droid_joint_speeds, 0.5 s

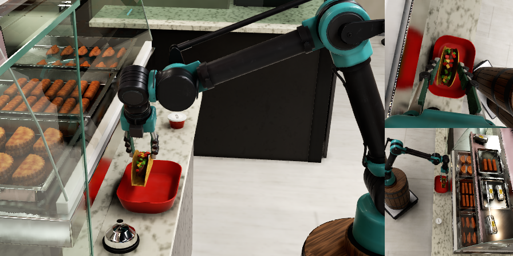R joints -49 24 113 -26 90 94, 718 369 964, 32 -29 -90, -71 -71 -2, 46. Camera -413 1152 1686, 69 -58 -43, -64 -77 1

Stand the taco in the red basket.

[0.00, 0.13, 0.19, 0.00, 0.00, 0.00, 0.61]
